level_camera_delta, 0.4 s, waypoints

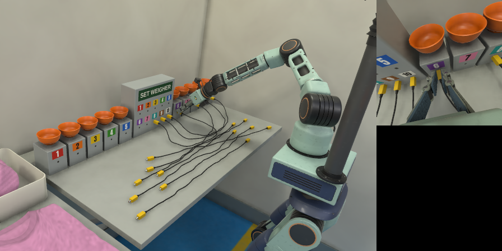R 36 634 1535, -57 72 40, 58 1 81, 13. Camera 1518, 5 42 90, 99 -11 0

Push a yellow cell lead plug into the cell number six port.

R498500500500500500515
